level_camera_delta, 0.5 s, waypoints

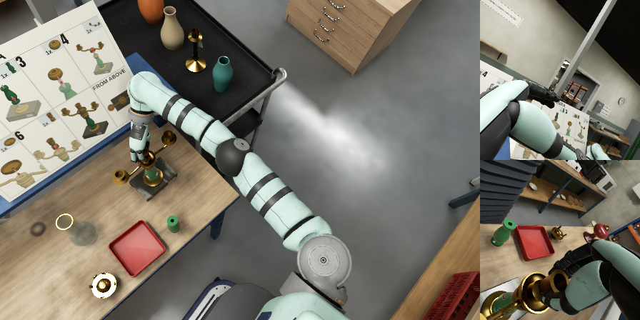R -183 872 402, -1 100 0, -30 0 -95, 18, tips 12 23 104, 21 54 106, 5 53 105. L -346 519 -56, 62 6 78, 75 27 -61, 81, tips 13 10 103, 18 -89 104, 3 -89 105. Base. Camera 1952, 10 91 41, 99 -11 0

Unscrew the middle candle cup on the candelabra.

R500500501500514500503t500499500i500501500m500501500 L501500500500500500500 B500500500
